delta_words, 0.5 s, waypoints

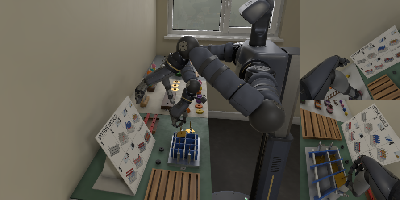R 148 690 1191, 8 99 11, -86 13 -50, 0, tips 18 38 106, 19 52 108, 6 45 64, -10 41 58, -22 41 53. L 18 386 860, 0 100 0, 98 0 -17, 96, tips 15 12 123, 21 -106 124, 4 -106 125, -13 -107 122, -28 -104 102. Base. Camera 813, 0 41 91, 100 1 0

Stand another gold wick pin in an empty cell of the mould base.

R left 5 down 8 near 3 tipaway 0t501504498i501496498m500500500r500500500l500500500 L away 1 B500500500
